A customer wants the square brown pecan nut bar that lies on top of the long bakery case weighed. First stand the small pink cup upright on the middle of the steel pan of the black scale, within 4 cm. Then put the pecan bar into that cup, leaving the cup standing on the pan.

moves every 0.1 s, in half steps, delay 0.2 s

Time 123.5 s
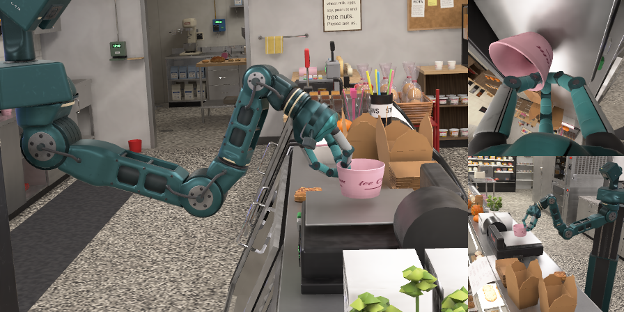C512 R551589628546587519434519573000t500489652i507504651m494504651e480598636

Ri490490492m510490492
Ri490490492m510490492
R498500501i490490493m510490492
Ri490490493m510490492
Rt500511494i493492495m508492494
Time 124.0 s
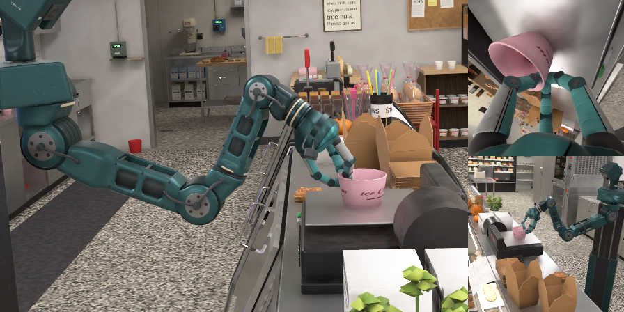C512 R552592628546587519434519573000t500490652i507504651m494504651e479602635

R500502500t500504498i497497498m503497498
R500504500t500499500i501500500m499500500
Rt500499500m499501500
R500498500t500499500i502501500m498501500
R500484500t500498500i502501500m498501500
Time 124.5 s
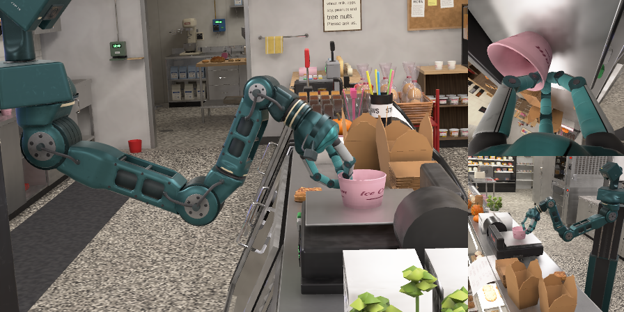C512 R551593628546587519434519573003t500487653i508504652m493504652e479602635

R498466501498500501500t500495499i506503500m494503500
R495440504496498501500t500489499i511506500m489506500
R491428517494498500500t500486500i515508501m485509501
R490448553489496499500t500484500i516509501m483510501
R490480588484492501500t500483501i517510501m483510501
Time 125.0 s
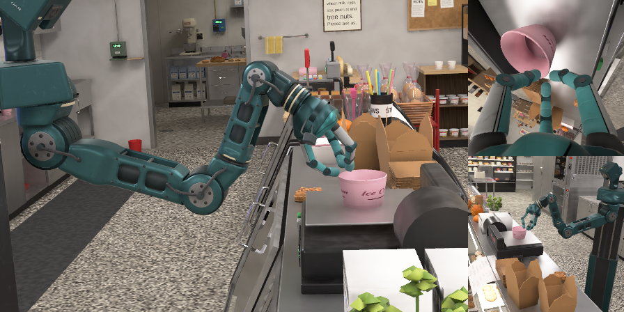C512 R551583628546587518434520572022t500478652i516509652m485509652e481596635

R492506607482490503500t500483500i516510500m484509500
R493522610484492501500t500483500i516509500m484509500
R492532607484492501500t500483500i516509500m484509500
R490534601484492501500t500483500i516509500m484509500
R489534599485492500500t500486500i514508500m486508500
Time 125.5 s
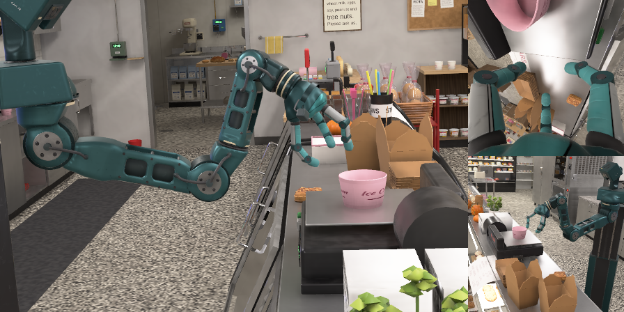C512 R548582653545589508429530564078t500451653i540523653m459523653e482595654

R489536599485492500500
R490538601484492501500
R488540601484492501500
R488540600485492500500
R487540598485492500500
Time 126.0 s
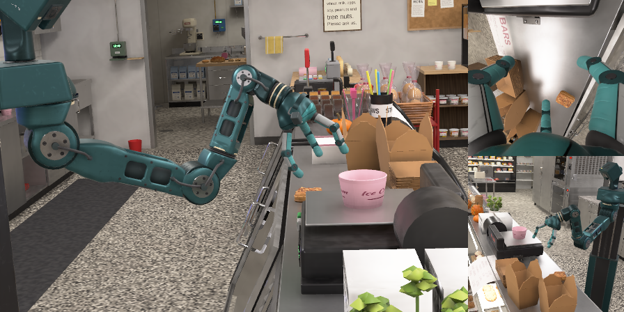C512 R546592680544590498424539553114t500435653i556533653m443533653e475602675

R485538598485492500500
R483540599485490498500
R483540592485490498500
R485536586487492500500
R488530572489494499500
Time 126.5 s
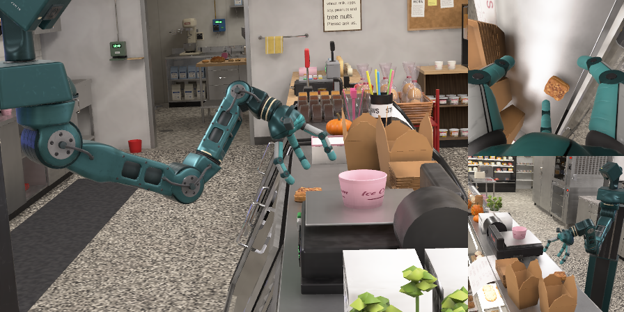C512 R542603707545589488421546540114t500435653i557533653m443533653e464606692

R490526559491494498500
R492520544494494500500
R494514531496496499500
R496508516
hold
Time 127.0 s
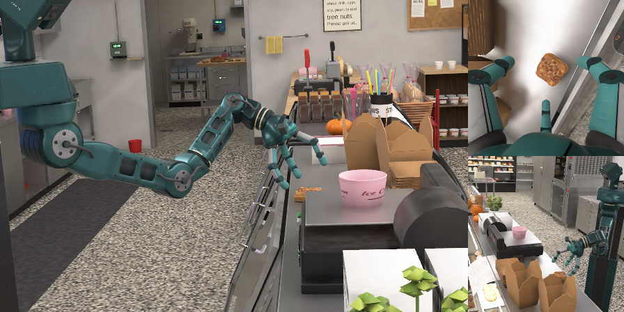C512 R539610723546587482419549532114t500435653i557533653m443533653e458604701

hold
R505516496t500504500i499499500m501499500
R508532493500498500500t500509500i494496500m506496500
R510538493t500512500i491495500m509495500
R511536495i491495500m509495500
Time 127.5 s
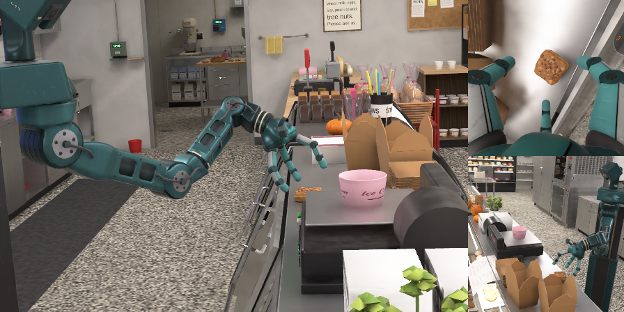C512 R539612725547587482419550531113t500435653i556533653m443533653e457605701

R508530498i490494500m510494500
R506522498t500503500i490494500m510494500
Rt500504500i490494500m510494500
Rt500507500i490494500m510494500
Rt500511500i489494500m511494500
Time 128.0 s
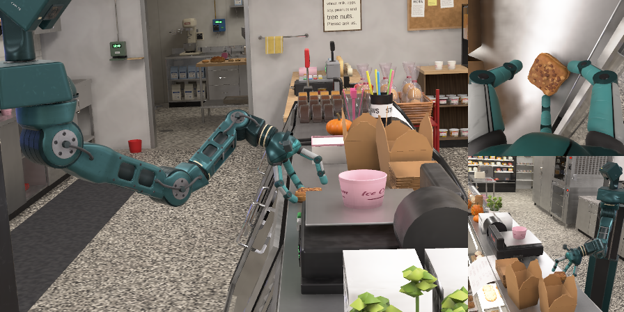C512 R541621724547587482419550530081t500448653i541524653m459524653e456609699

R500500500t500512500i500500499m500500499
Ri498499499m502499499
Rt500500499i493496498m507496498
Rt500501498i488493497m511493497
Rt500503498i486492496m514492496
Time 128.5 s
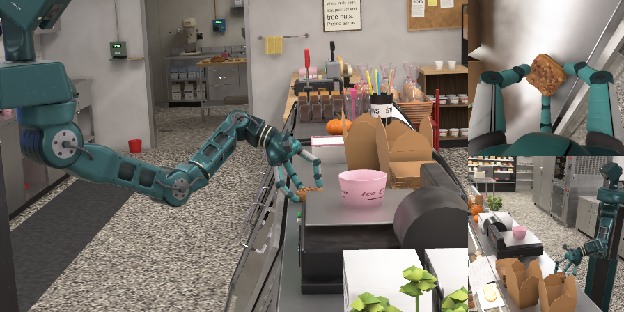C512 R541622724547587482419550530065t500462653i537521653m463521653e456609699

Rt500504499m513492497
hold
hold
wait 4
R500478500t500499500i489494497m510494497
R500454500t500497500i491495498m508495498
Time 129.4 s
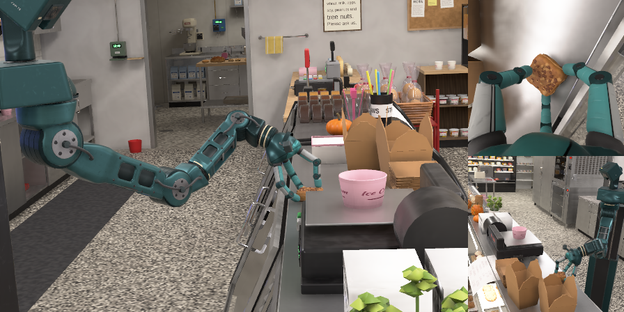C512 R541622724547587482419550530060t500465651i535520652m466520652e456609699

R502428493t500496501i493496499m506497499
R504416478t500496501i494497499m505497499
R509418454500504500500t500496501i495497499m504498499
R515428431500506500500i496497499
R521438417500506500500t500498500m504498499
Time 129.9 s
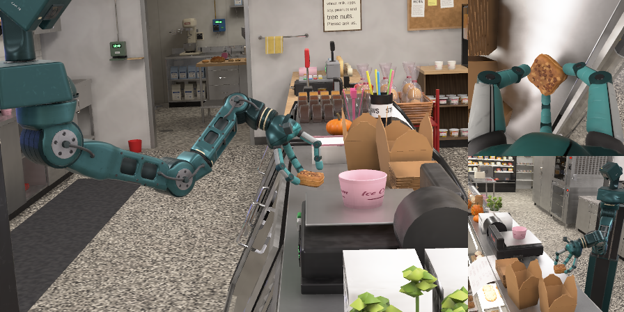C512 R542608722547587482419550530063t500461652i535520652m465520653e459603700

R522448412500506500500t500498500i496498499
R521452408500506500500m503498499
R519454407500506500500i497498499
R519456407500506500500i497498500m503498500
R519458407499506498500
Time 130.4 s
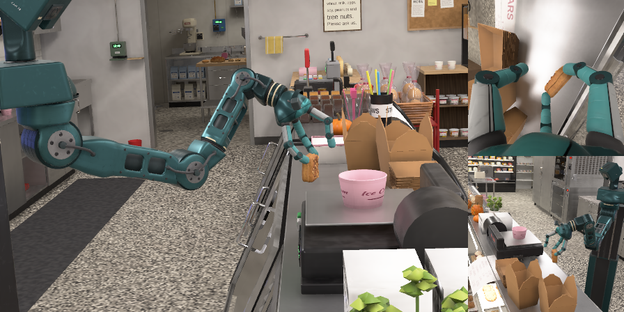C512 R547591700546587480420550534067t500458652i536521652m464521652e468597692

R518458405498506499500
R518460405498506501500
R517460403500506500500
R516462404499506498500
R516462404499506498500
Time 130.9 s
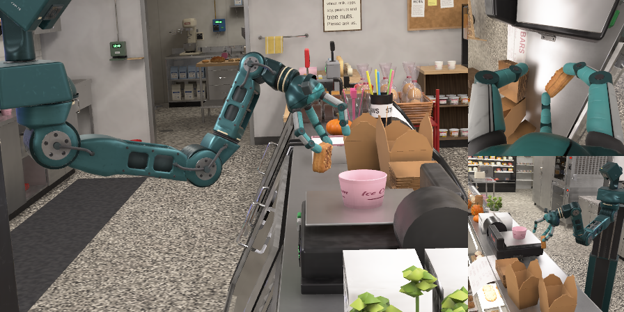C512 R552580674545586477423550538067t500457652i536521653m464521653e477592679

R516464404499504498500
R515468402499504498500
R515472402499504498500
R516480406499504498500
R514488413499504498500
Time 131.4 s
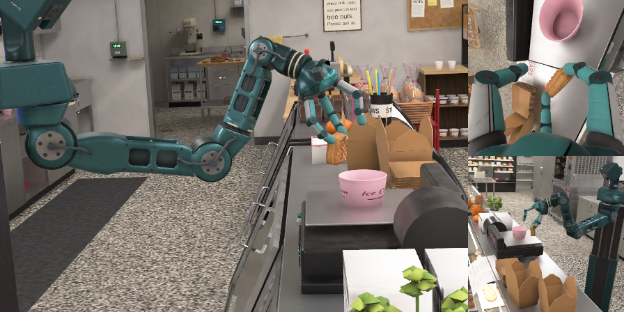C512 R557570647545586475425551542067t500457652i536521653m463521653e483586662

R512496426499504498500
R509502439
R507506454499502498500
R504506470
R502506485
